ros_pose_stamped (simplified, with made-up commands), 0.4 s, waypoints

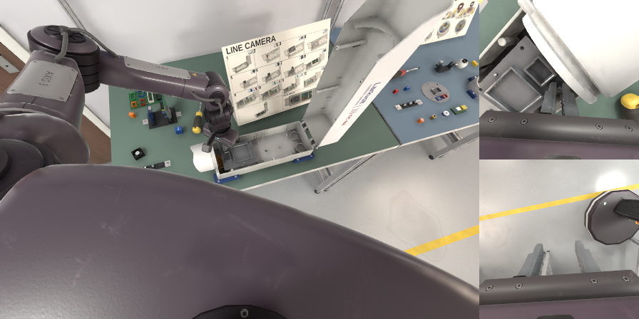R 107 -541 1046, 0 0 -100, -50 86 0, 50. L 426 202 902, 0 0 -100, 16 99 0, 8. Base. Head 20 66. Camera 110 19 1595, 38 14 -91, 34 -94 0
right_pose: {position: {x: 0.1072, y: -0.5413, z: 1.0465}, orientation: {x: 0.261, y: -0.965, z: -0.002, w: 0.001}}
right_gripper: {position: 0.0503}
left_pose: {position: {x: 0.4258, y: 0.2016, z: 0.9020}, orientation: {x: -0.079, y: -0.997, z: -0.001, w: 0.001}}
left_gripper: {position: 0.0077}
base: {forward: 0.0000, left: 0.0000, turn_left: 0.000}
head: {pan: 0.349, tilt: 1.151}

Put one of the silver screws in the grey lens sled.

right_pose: {position: {x: 0.1068, y: -0.5413, z: 1.0465}, orientation: {x: 0.261, y: -0.965, z: -0.002, w: 0.002}}
left_pose: {position: {x: 0.4257, y: 0.2013, z: 0.9024}, orientation: {x: -0.078, y: -0.997, z: -0.001, w: 0.001}}
left_gripper: {position: 0.0227}
